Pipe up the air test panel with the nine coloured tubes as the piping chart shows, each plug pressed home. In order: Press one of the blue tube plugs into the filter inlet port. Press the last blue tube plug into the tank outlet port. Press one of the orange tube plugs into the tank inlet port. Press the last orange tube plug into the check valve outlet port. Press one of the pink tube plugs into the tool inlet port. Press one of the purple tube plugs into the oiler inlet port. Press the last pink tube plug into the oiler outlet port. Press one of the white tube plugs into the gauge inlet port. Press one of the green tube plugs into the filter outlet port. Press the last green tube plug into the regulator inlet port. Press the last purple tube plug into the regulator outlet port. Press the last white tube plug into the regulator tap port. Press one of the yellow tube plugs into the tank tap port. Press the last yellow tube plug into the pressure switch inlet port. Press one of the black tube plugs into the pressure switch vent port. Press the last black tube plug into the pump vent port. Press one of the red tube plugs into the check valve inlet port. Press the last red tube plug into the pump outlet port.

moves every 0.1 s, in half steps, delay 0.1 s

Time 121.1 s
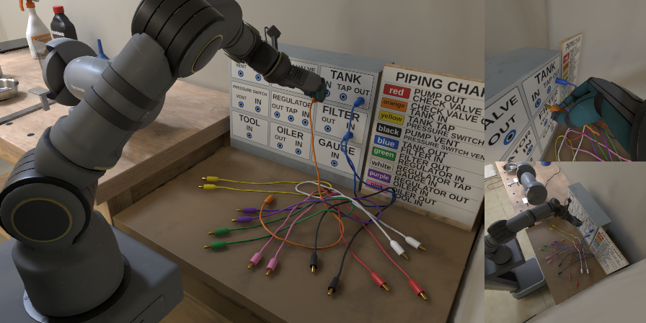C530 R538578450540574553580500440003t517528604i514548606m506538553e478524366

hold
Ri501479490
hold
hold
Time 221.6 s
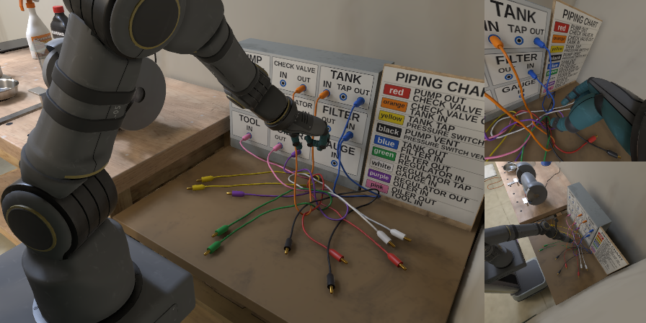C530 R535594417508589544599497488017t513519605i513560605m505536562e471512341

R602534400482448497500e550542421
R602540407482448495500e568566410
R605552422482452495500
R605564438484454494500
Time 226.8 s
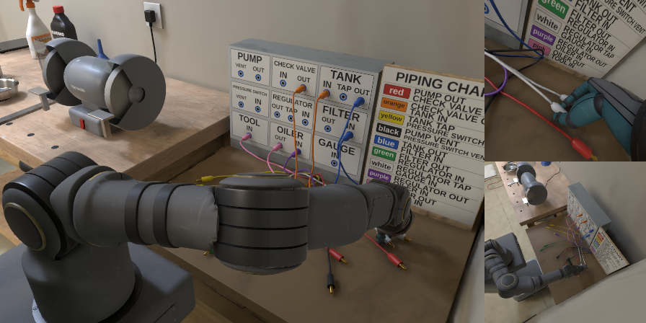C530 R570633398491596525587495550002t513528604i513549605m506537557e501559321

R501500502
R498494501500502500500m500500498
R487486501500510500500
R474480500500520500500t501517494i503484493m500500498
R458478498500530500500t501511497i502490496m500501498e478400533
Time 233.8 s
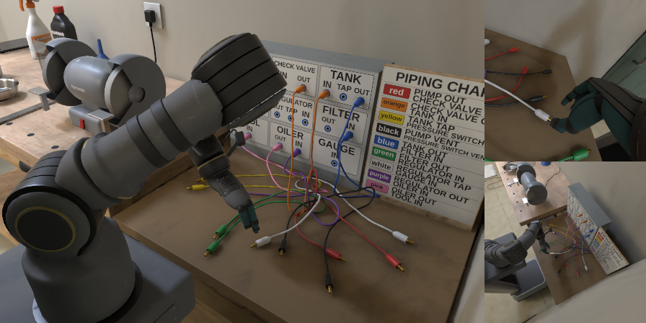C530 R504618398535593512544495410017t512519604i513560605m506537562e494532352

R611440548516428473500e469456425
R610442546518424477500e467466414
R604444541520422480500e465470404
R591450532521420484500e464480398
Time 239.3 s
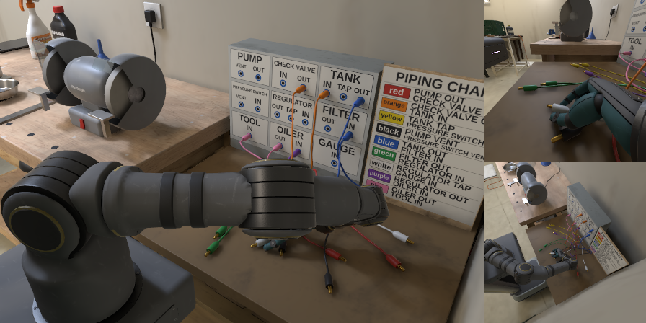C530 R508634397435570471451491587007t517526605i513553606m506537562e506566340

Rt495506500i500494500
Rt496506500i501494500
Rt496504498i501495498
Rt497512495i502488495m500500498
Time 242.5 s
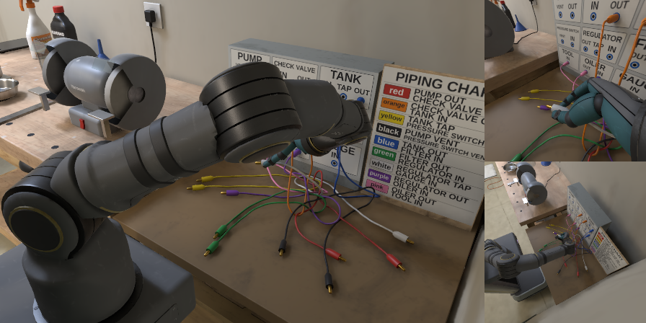C530 R513602425430571507528519594002t517530604i513550605m506538552e496536339

R519472507494584502500t500519493i503481492e443430465
R513478506497584499500t500516494i503483493
R508484505501584497500t500514495i502485494
R505490504501584494500t500516494i502483493
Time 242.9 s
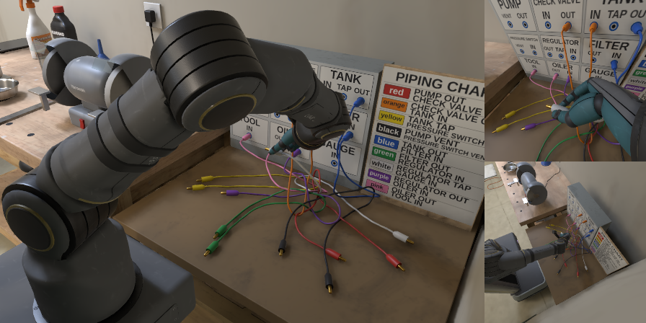C530 R516598428441571538569521569002t517530604i513550605m506538552e486524334

R502500506503586493500t500514495i503485494
R502510511502586492500t500512496i502487495
R506528520502584489500t500514495i503485494
R514542529501584487500t500517494i503483493
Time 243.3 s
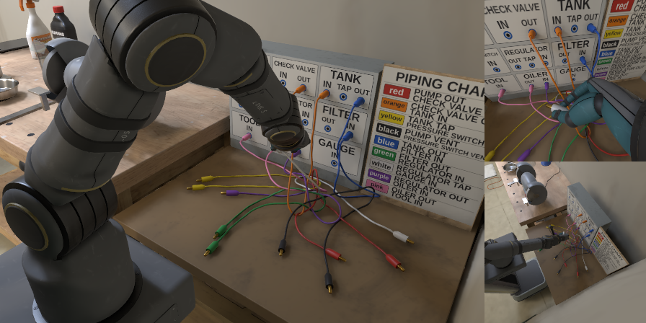C530 R517600430469572562595517527002t517530604i513550605m506538552e476515338

R519556538500584486500t500519493i503481493
R523564544497584483500t501519492i503480491e538534609
R525572543494584483500e560562614
R526576545490582485500t498520492
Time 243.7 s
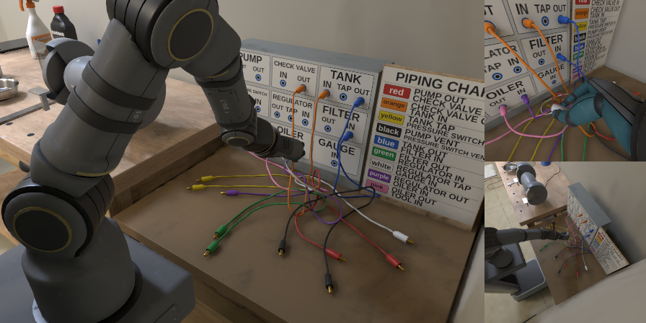C530 R522609437508573568597509479001t518530604i514550605m506538552e480519355

R528570548490574488500
R532560551491560489500
R538544549493542493500
R547528544497526495500
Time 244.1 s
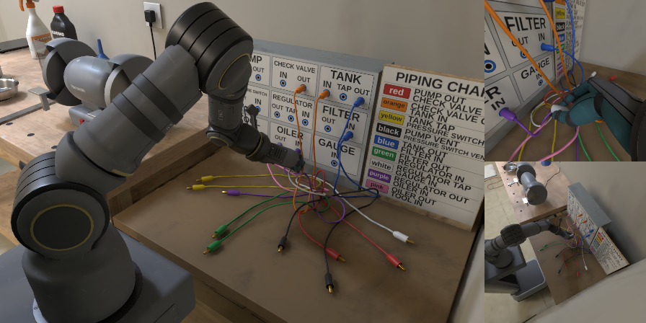C530 R528619444536574556583501444002t515530605i515550605m506538552e488534373

R552514526t500518493i502482493
R555504505499504498500t500516494i501484494
R556500484t501518493i500483493
R556500472t502511496i497488495
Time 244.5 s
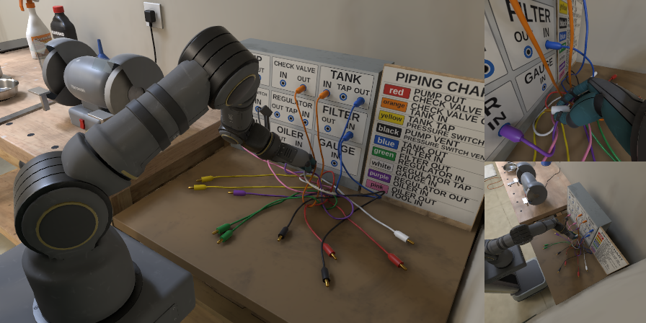C530 R537621447540575553580500440002t511530604i516550606m506538552e489539376

R551500472t502511497i499489496e516504476
R545502481t502513496i500487495
R532502491t503516495i501485495
R522502501t503519493i503484493
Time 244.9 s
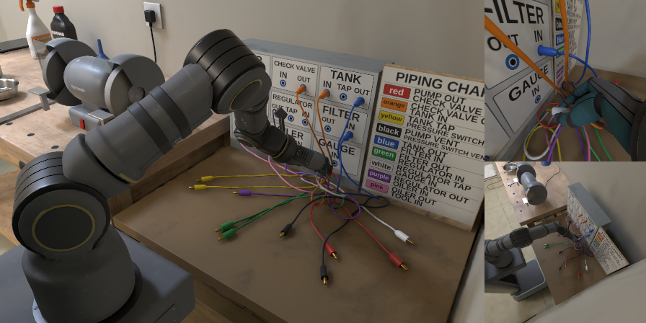C530 R545621444540574553580499440003t511528605i513549605m506538552e491539373

Rt503521492i503483493
R507502500t503523491i503480491
Ri502481491
hold
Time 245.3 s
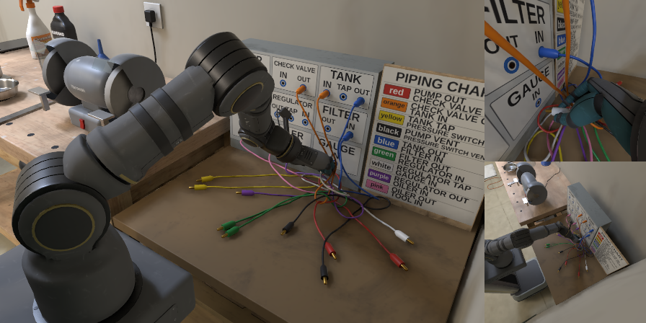C530 R546621444540574553580499440003t511528605i515548605m506538552e492540373

hold
hold
hold
R503502501507508496500
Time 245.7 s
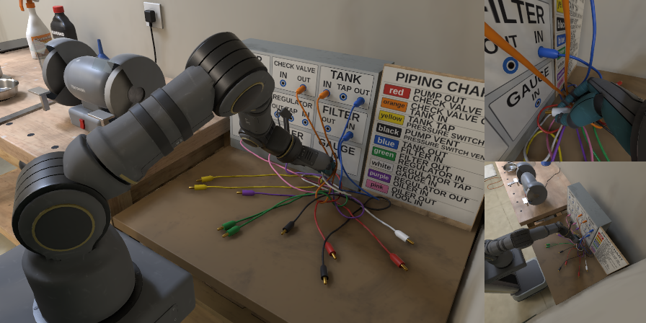C530 R546621444540574553580499440002t509528605i516548605m506538552e492540373

R504504502514516491500
R505506504520524487500
R506506506523528483500
R504506507522530482500
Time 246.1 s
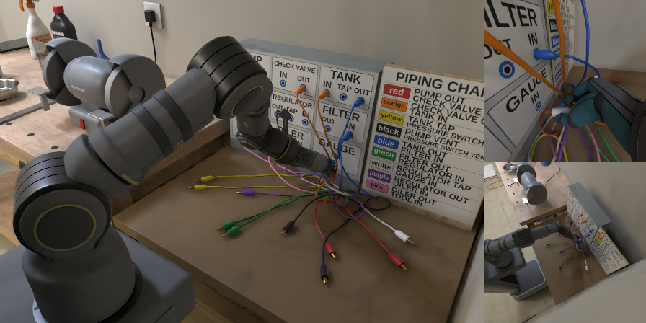C530 R547621444551567554573500431002t509528605i516548605m506538552e492542376

R504506507520526483500
R502504503513518487500
hold
hold
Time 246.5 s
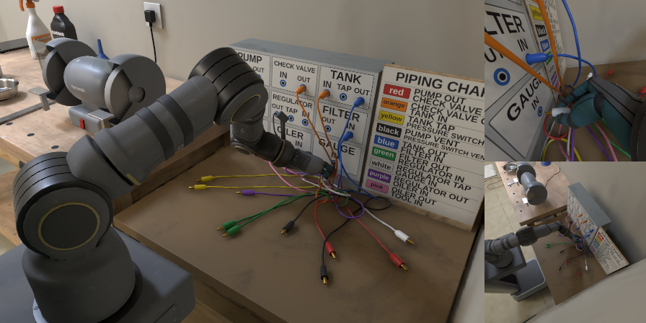C530 R547621445563557553564501423002t508529604i516548605m506538552e491547380

hold
hold
hold
hold
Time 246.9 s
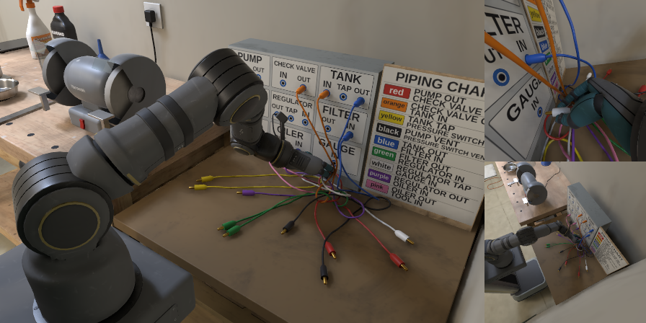C530 R547621445563557553564501423002t508529604i516548605m506538552e491547380

R510500508503504498500
R513500513505508497500
R514500515
R512502511
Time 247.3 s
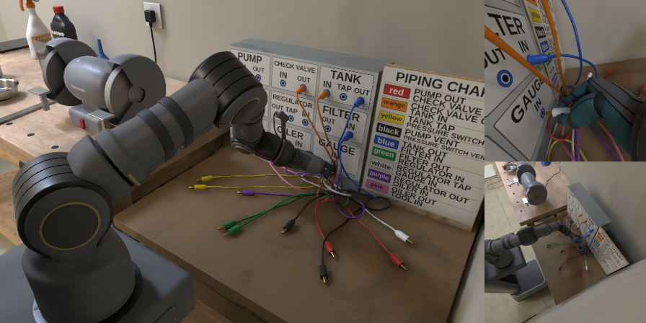C530 R549621447566555552561501421002t508529604i516548605m506538552e491549382

R509502506
R508504505
R508502505
R507500507
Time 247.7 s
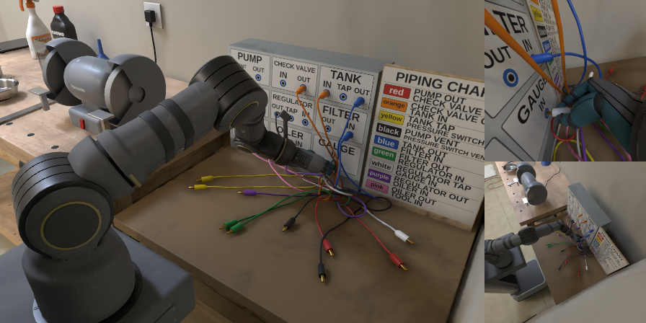C530 R550621448566555551561502421002t508529604i516548605m506538552e491550383

hold
hold
hold
hold
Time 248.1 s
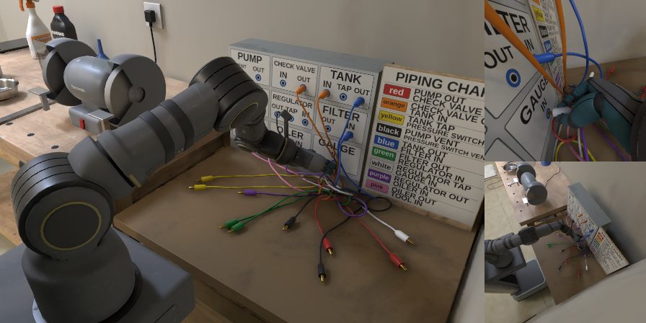C530 R550621448566555551561501420001t507529604i516548605m506538552e490550383

R503500508501502502500
R505498511501504502500
R506498517500508500500
R508498521502512499500
R508500521500514500500
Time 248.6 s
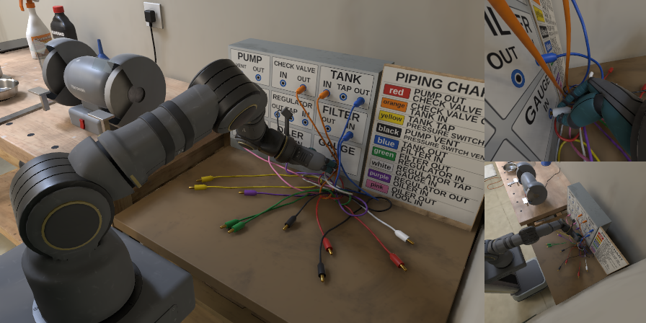C530 R551621449568555548557502418000t506530604i515548605m506538552e490552385

R510500520502512499500
R510500520500510500500
R511502517
R510502515
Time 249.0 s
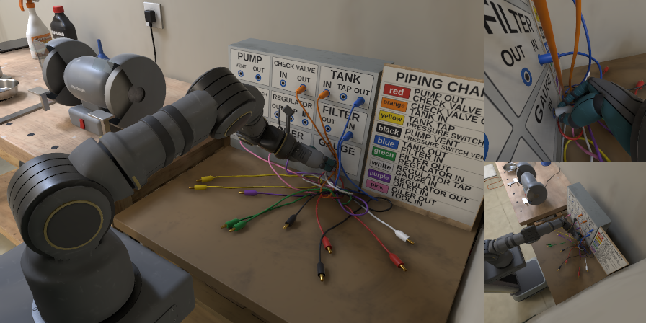C530 R551621451571555544551502414000t504533603i515549605m506538552e489555387

hold
hold
hold
hold
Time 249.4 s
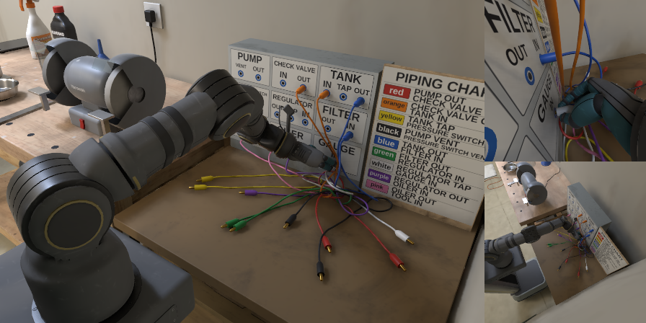C530 R551621451572555543550501414000t503534602i515550606m506538552e488557388

hold
R506500513
R506498513502500499500
R509498514
R512498511
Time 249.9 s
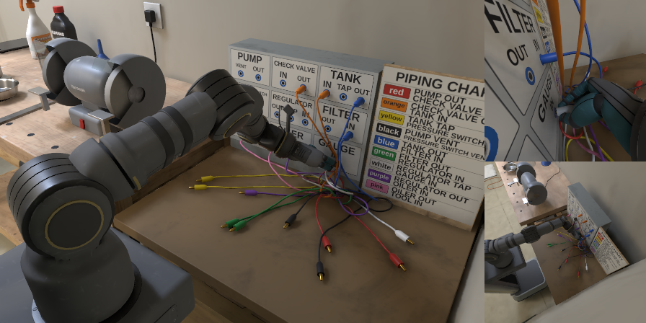C530 R551621451572555542550501413000t503534602i515550606m506538552e488557389

R514500510
R511502507
R510506508
R508506509
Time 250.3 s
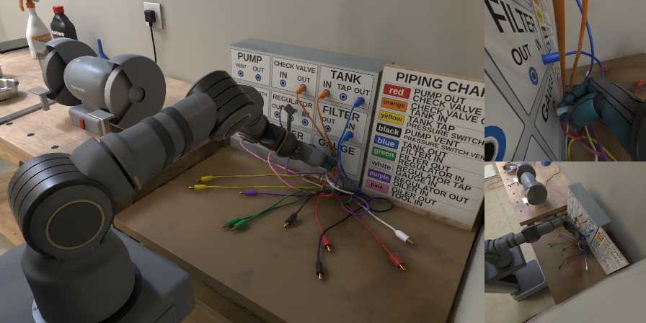C530 R552621452572555543550502413000t503534602i515550606m506538552e488557389

R506504510
R505502511
hold
R508502509501498502500
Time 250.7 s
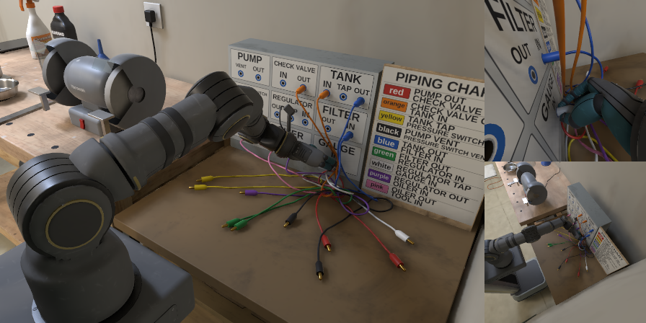C530 R552621452572554542550502413000t503534602i516550606m506538552e488558389

hold
hold
hold
Rt511514495i501481492m500500501
Rt510503499i500491496m500499504
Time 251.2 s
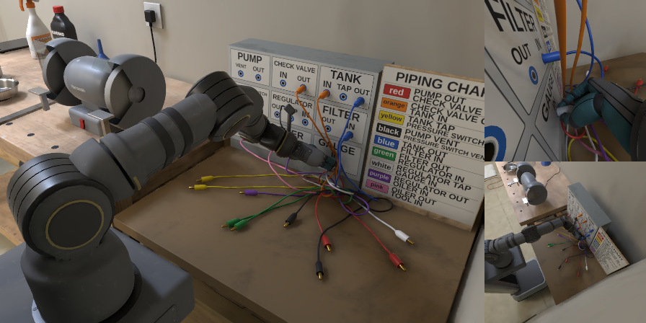C530 R552621452572555543550502413000t503534602i516550606m506538552e488557389

Rt508490502i498504500m500499507
Rt507486502i498510500m499500507
Rt509484502i497510500m499500505
Rt510482503i497509499m500500504
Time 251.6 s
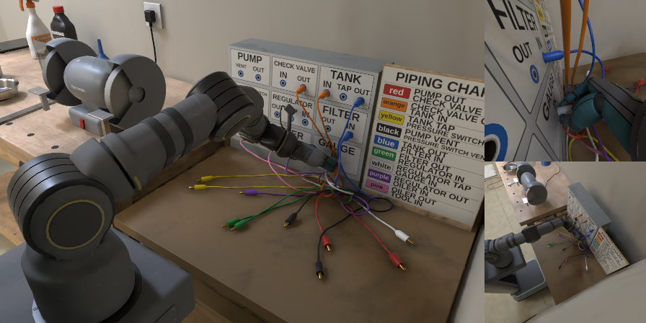C530 R552621452572555543550502413003t504532601i514557605m505537560e488558389

Rt512480504i498507500m500500502
R505498508t513479504i498505500m500500502
R503494508t516477504
R500486507t518476504i499502500
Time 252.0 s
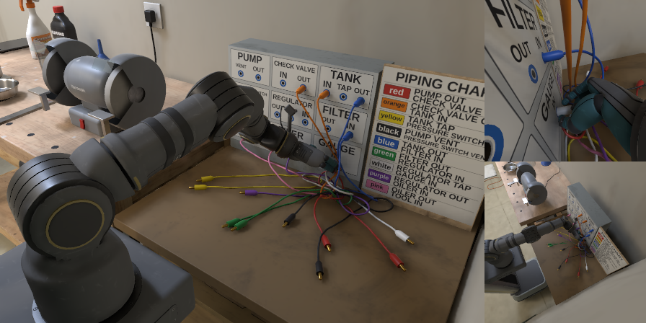C530 R552621452572555542550501413009t505528601i512562605m505537562e488557389

R492472503t520475504m500500501
R486456497502498499500t520475502i500501500
R474436486501490502500t521476501i500499500
R464420473498480504500t520480500i501497500
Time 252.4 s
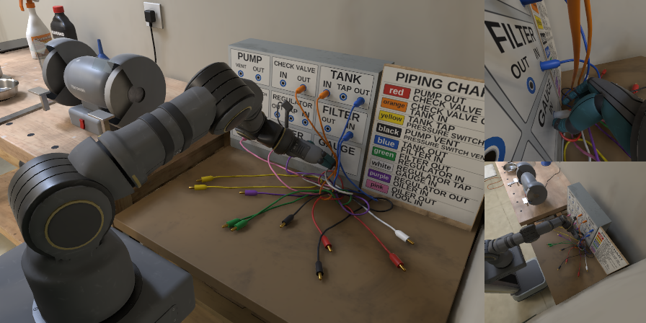C530 R549615450571556544552501415023t514514604i512563605m505537563e488550386

R454408458495466508500e495378411
R448404443490450511500t505497500i501497500
R445404435486436511500t489513501
R447410434483428511500t485517501i500498500
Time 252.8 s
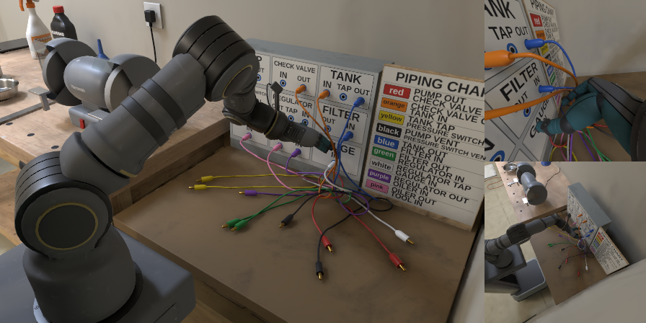C530 R541600443555561558572502430032t526504605i513560605m505537563e486529369

R451424441480424510500t487515500
R458438448479422508500
R466454458478420507500i500501500
R474468467479420504500i500501500
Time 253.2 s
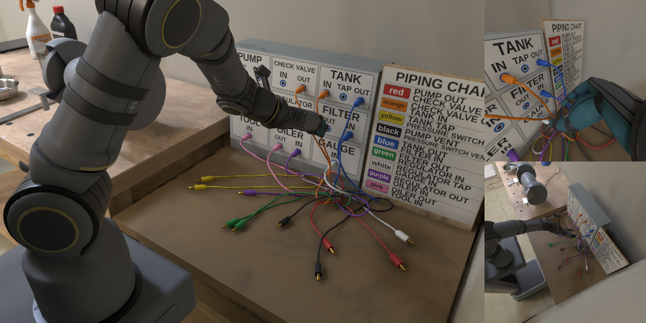C530 R532589434523570568595499468017t513518605i513559605m505537563e469512352

R480484475481418500500
R487498482483418499500
R490512485485418498500
R493514485486418497500
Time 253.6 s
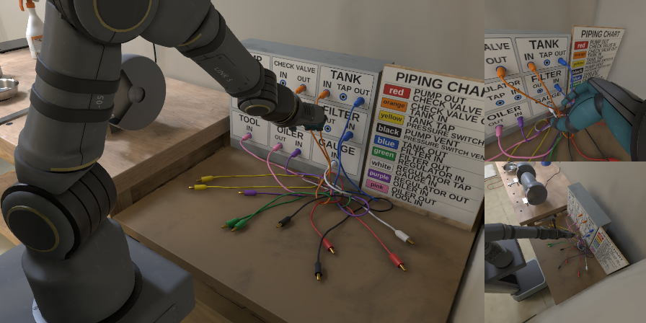C530 R528588430492577564599498515017t513519605i513560605m505537563e467510343

R494516487491418494500
R490518488493418493500e578560432
R488522489497418492500e574564449
R484524489500416496500e571568467
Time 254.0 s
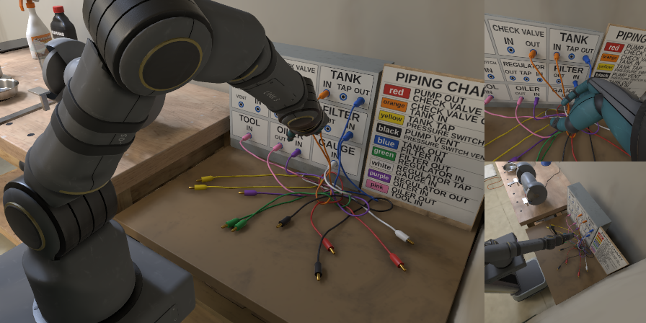C530 R526591428468581550581496558017t513519605i513560605m505537563e480519332

R481528488501416497500
R478532488502418499500
R476536489503420501500
R472538489504420502500
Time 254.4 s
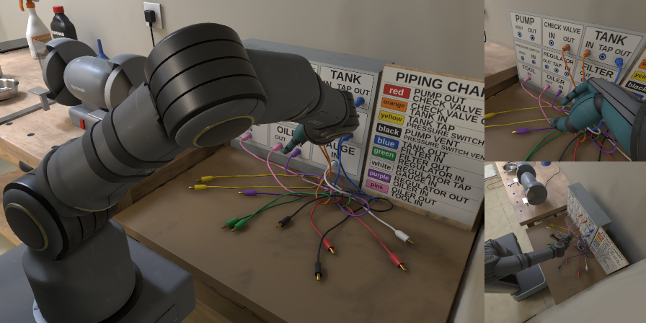C530 R522596425450581530544494590017t513519605i513560605m505537563e491531330

R469540491505418504500
R465542489504418507500
R465544489504418510500
R462546489500420512500
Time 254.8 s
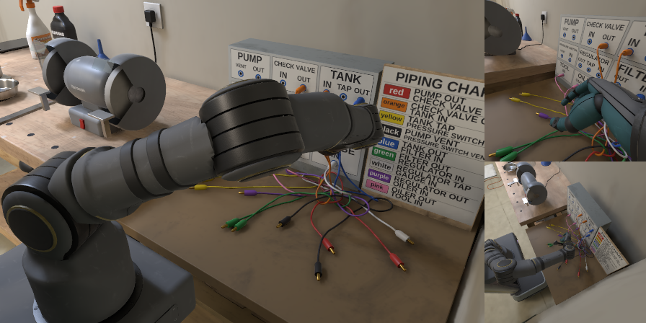C530 R516603423439579505498492600017t513519605i513560605m505537563e501545337

R460550490500420512500
R460554492499420513500
R465560496496422512500
R471564502495428510500
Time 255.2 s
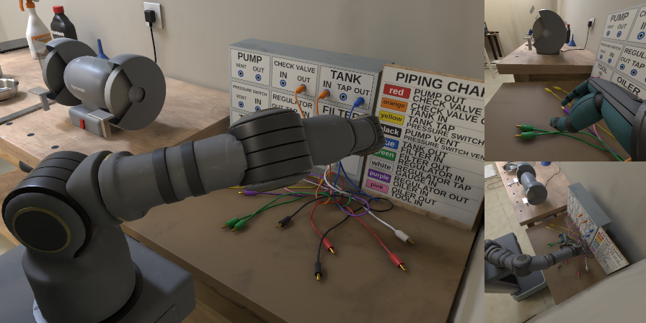C530 R509612420438574475454491588017t513519605i513560605m505537563e505558353

R477560505494440509500
R485550507495454508500
R492534505496470505500
hold
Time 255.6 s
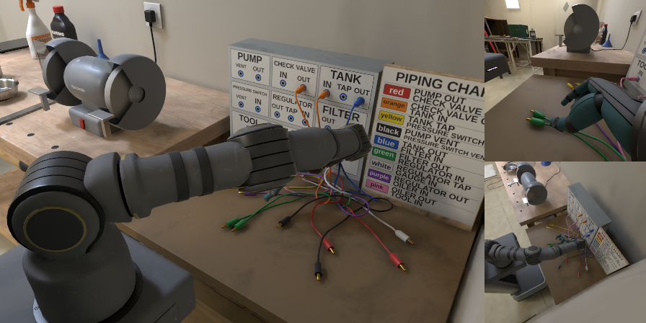C530 R507621420445570455430490571017t513519605i513560605m505537563e502570369

hold
hold
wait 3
R501498502
hold
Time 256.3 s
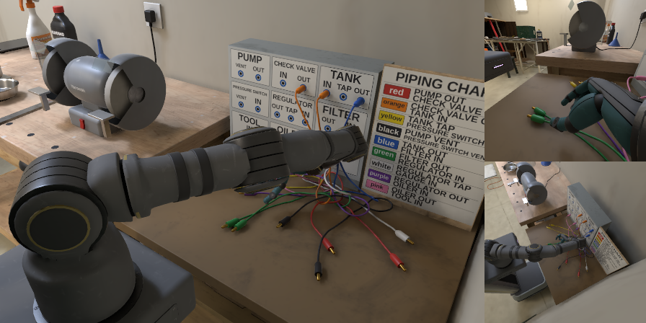C530 R506622420446570454428490569017t513519605i513560605m505537563e501571371

hold
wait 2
R493506493t500503500i500498500
R485512484500498500500t500506500i500495500
R471522466502496499500
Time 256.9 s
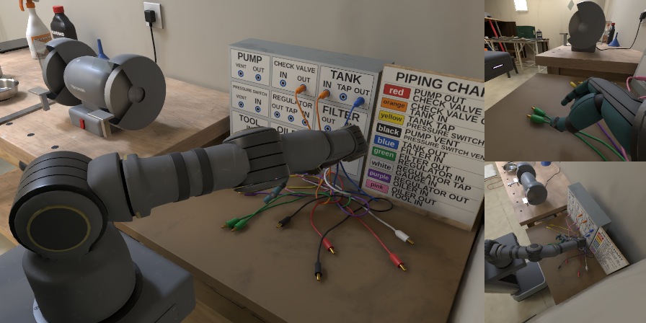C530 R506622420446570454428490569016t513520605i513559605m505537563e502570369

R462532455502494499500t500501500i500497500
R460538452500494500500t500506499i501495499m500500499
R465540456500494500500t500501500i500498500
R476538470t500505499i500495499
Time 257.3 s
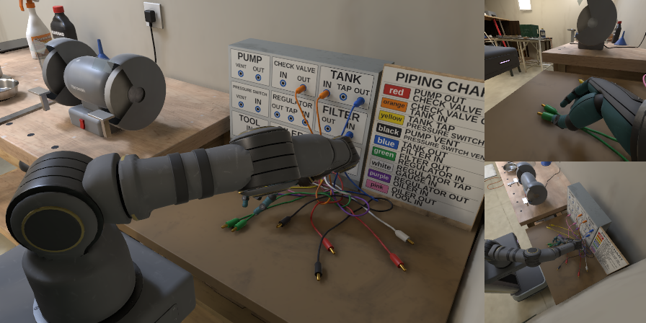C530 R500628413448570452426490567008t513525604i513554605m505537563e505567361

R488536484t499498500i499501500
R496530493e503522498
R499522498
R501516497t500499500i500501501
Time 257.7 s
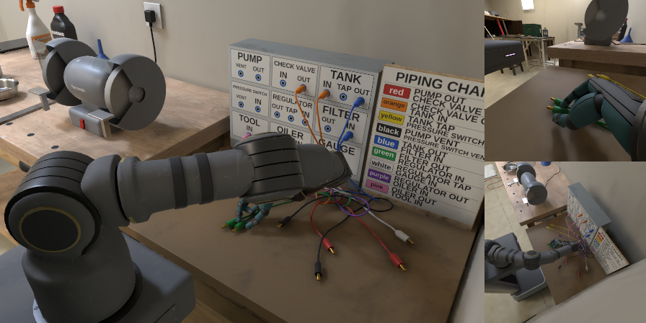C530 R498633410448571452425490566007t513526604i513553605m505537562e505568360

R502510499
hold
Rt496497501
hold
R497502499t495497501
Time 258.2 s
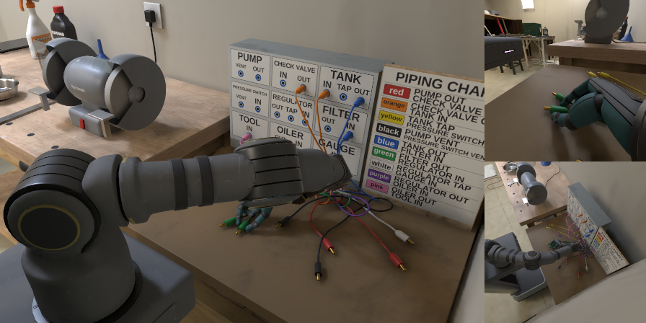C530 R498634410448571452425490566007t516527604i513555606m505537562e505570360

R497488499t494496501
R499476498
R506476494t494496501
R511484491t499499500
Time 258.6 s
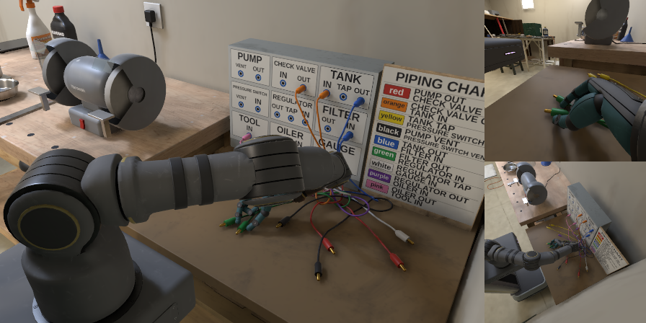C530 R498632410448571452425490566010t510523605i513555606m505537562e505568359

R511496491t502501500
R506504494
R501510497
R500516500
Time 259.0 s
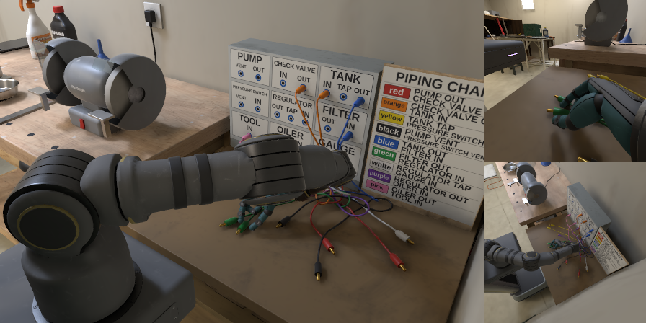C530 R499632409448571452425490566010t512524605i513555606m505537562e505568358

R500518500
R500518500
R502514499i499498499
hold
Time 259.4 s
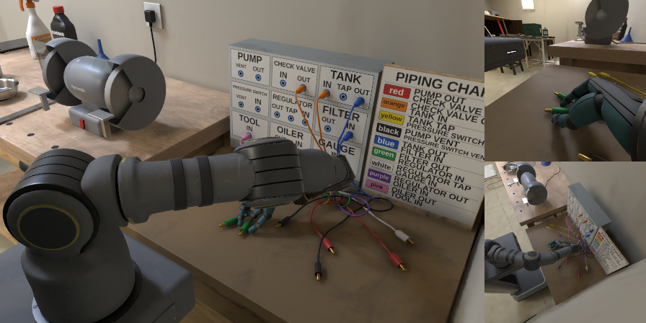C530 R499634409448571452425490566008t515525605i513555606m505537562e505569359

Rt497499500
hold
Rt495498500
Rt496501500i500498500
